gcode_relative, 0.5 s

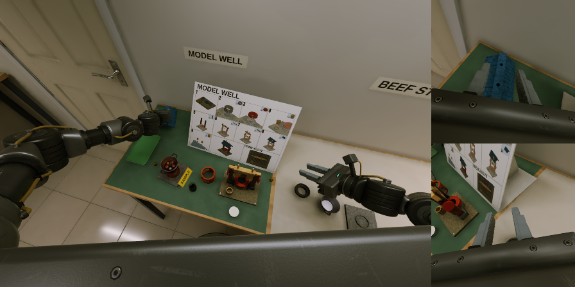R 373 -343 140, 67 43 -60, 54 -84 0, 31. L 741 225 89, 85 -3 -53, -4 -100 0, 46. Base. Camera 121 -4 708, 56 -3 -83, -5 -100 0

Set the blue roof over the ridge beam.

T2 G91 G1 X15.2 Y-0.3 Z-27.1
